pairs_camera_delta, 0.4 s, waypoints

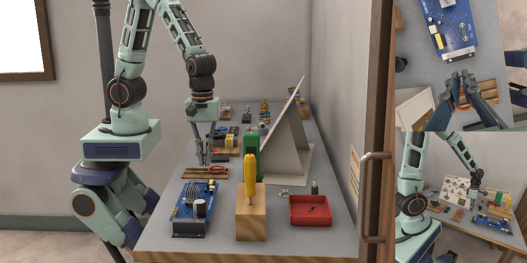R 22 81 1393, 4 96 27, -99 0 15, 7. Base. Camera 556, -5 -96 -28

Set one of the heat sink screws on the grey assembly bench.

position x=+4 y=+50 z=+19 rotation rx=+0.3 ry=+0.0 rz=-0.1 grip=-7 | base forward=+0 left=+0 turn_left=+0.0
